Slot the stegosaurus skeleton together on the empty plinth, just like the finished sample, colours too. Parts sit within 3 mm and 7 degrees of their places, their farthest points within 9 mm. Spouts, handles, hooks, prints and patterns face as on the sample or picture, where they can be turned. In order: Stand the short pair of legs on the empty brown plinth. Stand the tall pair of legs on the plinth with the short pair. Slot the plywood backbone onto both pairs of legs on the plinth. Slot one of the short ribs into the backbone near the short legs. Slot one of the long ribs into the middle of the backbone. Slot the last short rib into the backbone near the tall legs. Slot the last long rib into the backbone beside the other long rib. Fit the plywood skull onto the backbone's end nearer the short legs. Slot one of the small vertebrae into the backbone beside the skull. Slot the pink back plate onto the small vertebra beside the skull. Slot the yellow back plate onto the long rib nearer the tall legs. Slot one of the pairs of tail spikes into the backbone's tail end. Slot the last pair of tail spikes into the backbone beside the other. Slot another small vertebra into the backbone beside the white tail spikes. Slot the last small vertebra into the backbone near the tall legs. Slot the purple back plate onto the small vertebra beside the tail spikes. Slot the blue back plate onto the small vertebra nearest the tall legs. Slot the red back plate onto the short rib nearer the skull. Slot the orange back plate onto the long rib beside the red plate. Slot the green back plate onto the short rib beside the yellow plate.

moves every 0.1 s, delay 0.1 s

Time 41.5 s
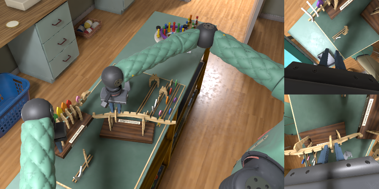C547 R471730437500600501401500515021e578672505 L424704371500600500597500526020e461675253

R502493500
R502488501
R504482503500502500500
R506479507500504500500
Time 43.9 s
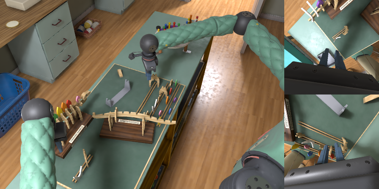C547 R510734500500600500480500598021e631674534 L424704371500600500597500526020e461676253

R517505526500515500500
R514504521500512500500
R512503517500509500500
R509502512500507500500
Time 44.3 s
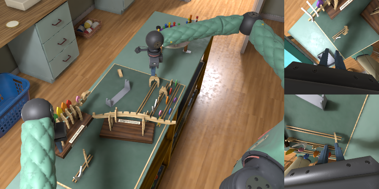C547 R516737510500600500501500600021e640676536 L424704371500600500597500526020e461676253

R507500509500505500500
R505499506500503500500
hold
hold
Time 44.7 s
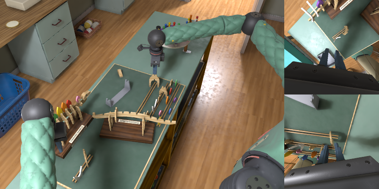C547 R518738514500600500507500600021e643677537 L424704371500600500597500526020e461676253

R501499499
hold
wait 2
R501503500
R501508500
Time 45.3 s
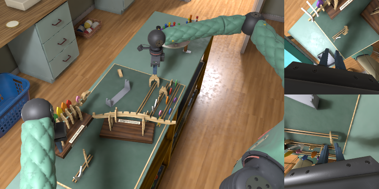C547 R518738513500600500507500600021e643677537 L424704371500600500597500526020e461676253

R501515500e493507499
R501517500
R501515500
R501509500
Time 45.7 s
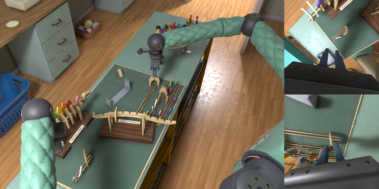C547 R518745514500600500507500600021e643679537 L424704371500600500597500526020e461676253

hold
hold
R502498499500500500479
hold
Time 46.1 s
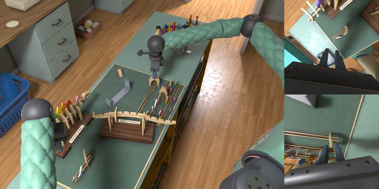C547 R518746514500600500507500600021e642680537 L424704371500600500597500526020e461676253

R501499500
hold
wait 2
R502498500
R502494500
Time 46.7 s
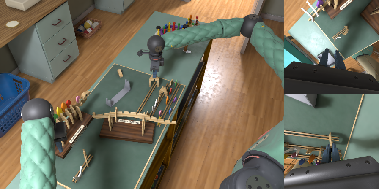C547 R518746513500600500507500600006e642680537 L424704371500600500597500526020e461676253

R501487499
R500479497500499500500
R499473495500497500500
R498471490500495500500
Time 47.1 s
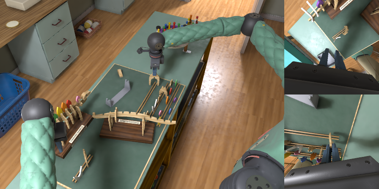C547 R518740513500600500506500600006e642678537 L424704371500600500597500526020e461676253

R496473485500492500500
R493476479500488500500
R490479473500485501500
R487481467500483501500e476493494
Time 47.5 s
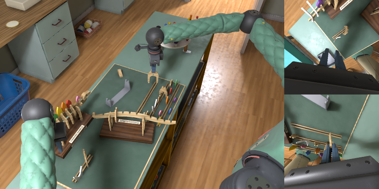C547 R515730506500600500492500600006e639673536 L424704371500600500597500526020e461676253

R487483466500482500500e474492493
R487483465500481500500e472493492
R488484465500481500500
R488484464499480500500
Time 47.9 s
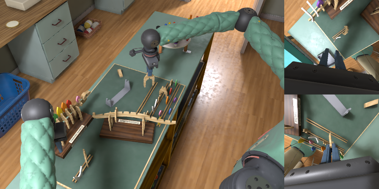C547 R509724492500600500467500594006e631669534 L424704371500600500597500526020e461676253

R487484465499480500500
R487484465500481501500
R487484465500482501500
R487483464500481500500
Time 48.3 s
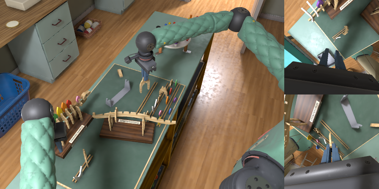C547 R504717477499600500442500581006e621667530 L424704371500600500597500526020e461676253

R487483464499480500500
R487484465499481500500
R488485466500481501500
R488484465500481501500e469492483
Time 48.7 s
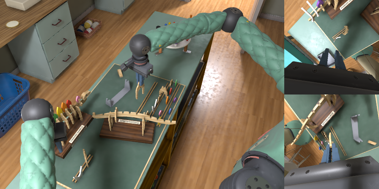C547 R498711463500600499422501562006e610664525 L424704371500600500597500526020e461676253

R487483464500481500500e470493483
R487483465500481500500e468495481
R488486465499481500500
R490489469499483500500
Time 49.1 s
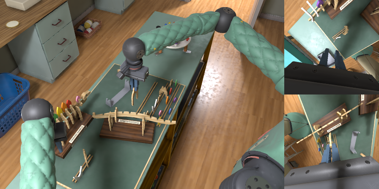C547 R491705446500600499406500535006e596660517 L424704371500600500597500526020e461676253

R491494473500486500500
R493502479500488501500
R495510483500491501500
R497520489500494500500
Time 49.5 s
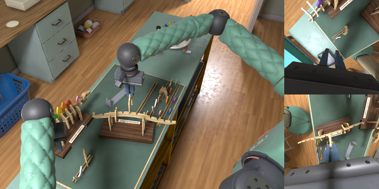C547 R488705437500600499402500518006e589661513 L424704371500600500597500526020e461676253

R499526493500497500500
R501527498
R502522500
R502516500
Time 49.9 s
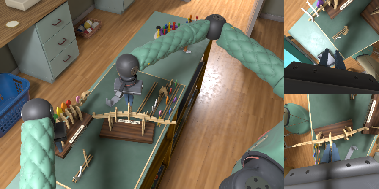C547 R487715435500600499401500515006e588666512 L424704371500600500597500526020e461676253

R501510500
hold
R501500500500499500500
hold
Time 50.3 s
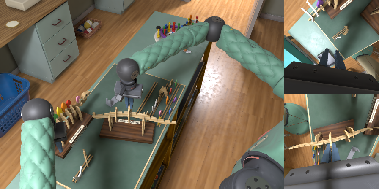C547 R487719435500600498401500515006e588669513 L424704371500600500597500526020e461676253

hold
R502500500
R502502500
R502504500
R501506500
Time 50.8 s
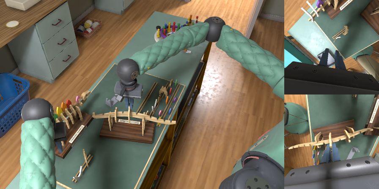C547 R487720435500600498401500515006e588669513 L424704371500600500597500526020e461676253

R501507500
R501507500
R502507499
R502508499501500500500
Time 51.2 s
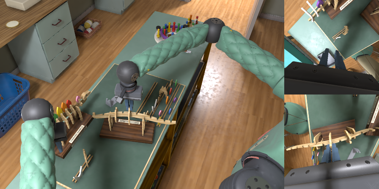C547 R487723435500600498401500515006e588671513 L424704371500600500597500526020e461676253

R502509499
R502510499
R502511500501499500500
R502506500
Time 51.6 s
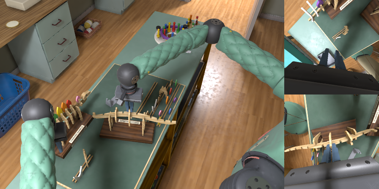C547 R487726435500600499401500515006e587672513 L424704371500600500597500526020e461676253

R502504500
hold
hold
R502502500
R502500500500500500515
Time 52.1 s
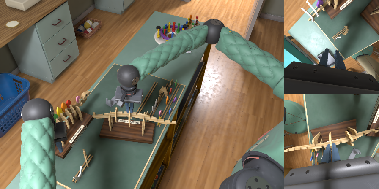C547 R487726435500600500401500514006e587672513 L424704371500600500597500526020e461676253

hold
hold
hold
R502496500
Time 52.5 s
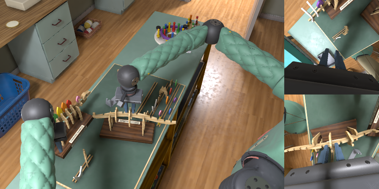C547 R487727435500600500401500514021e587672513 L424704371500600500597500526020e461676253

R501492500
R501487500
R503480502500499500500
R506476506500497500500
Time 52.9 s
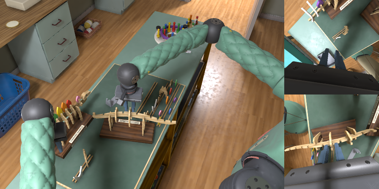C547 R487722435500600500401500513021e588670513 L424704371500600500597500526020e461676253

R510479511500494500500
R513486515500491500500
R516495520500488500500
R518503524500486500500
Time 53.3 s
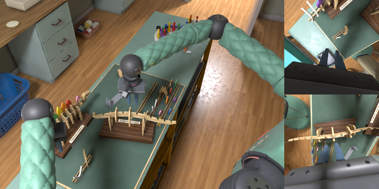C547 R491716440500600500400500504021e591667515 L424704371500600500597500526020e461676253

R522510529500484500500e523509515
R525515532500482500500
R526516534500481500500
R527518535500480500500
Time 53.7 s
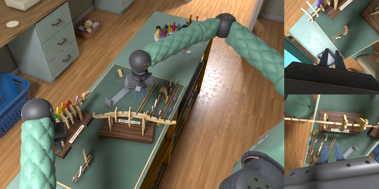C547 R501722454500600500403500476021e606672524 L424704371500600500597500526020e461676253

R527518536500480500500
R527518535500480500500
R527517535501480500500
R527518536501479500500
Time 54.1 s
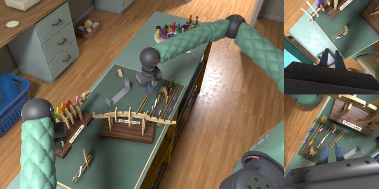C547 R511730469499600500414499449021e622677531 L424704371500600500597500526020e461676253

R527518535500480499500
R526518535500480499500e531509509
R525516533500481500500
R523514530500483500500
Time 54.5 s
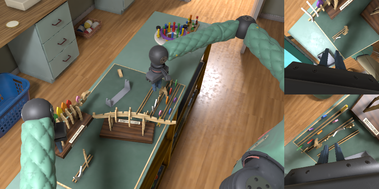C547 R520737482500600500429500429021e633681535 L424704371500600500597500526020e461676253

R520513525500486500500
R517511522501487500500
R514508517501490500500
R511506514500492500500
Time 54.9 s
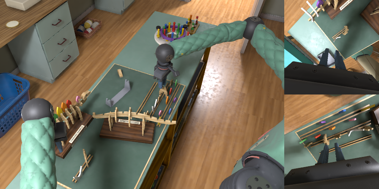C547 R528743492500600500445500416021e645683537 L424704371500600500597500526020e461676253

R508504509500495500500
R505502505500497500500
hold
hold
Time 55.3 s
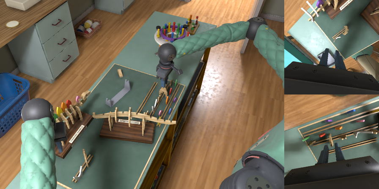C547 R530745495500600500451500413021e650685538 L424704371500600500597500526020e461676253

R501498500
hold
R502499500
R502503500
R502508501500499500500
R501514501500498500500
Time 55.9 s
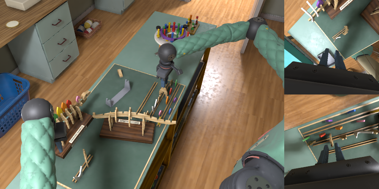C547 R531745495500600500451500413021e650685538 L424704371500600500597500526020e461676253

R501517501
R502515500
R502509500
hold
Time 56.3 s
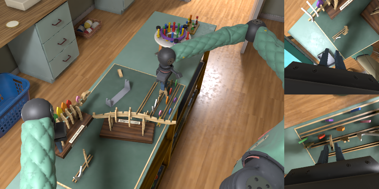C547 R531752496500600500453500412021e650689538 L424704371500600500597500526020e461676253

R501500500
R501499500500500501479
hold
hold
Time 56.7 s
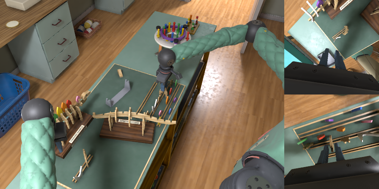C547 R531753496500600500453500412021e650689538 L424704371500600500597500526020e461676253

hold
R501498500
R501493499
R501487499
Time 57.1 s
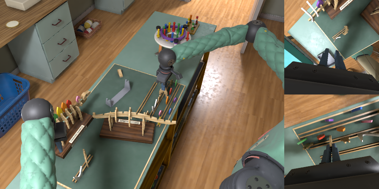C547 R531753496500600500453500412006e650689538 L424704371500600500597500526020e461676253

R500479497500501500500
R498472494500503500500e490487499
R494470487500507500500e483484498
R490472481500511500500e478488497
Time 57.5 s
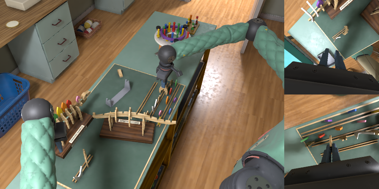C547 R530746495500600500451500413006e649685538 L424704371500600500597500526020e461676253

R487477474500514500500e471494495
R484478470500516500500e468493494
R483480468499518500500e467491493
R482479467499519500500e464490491
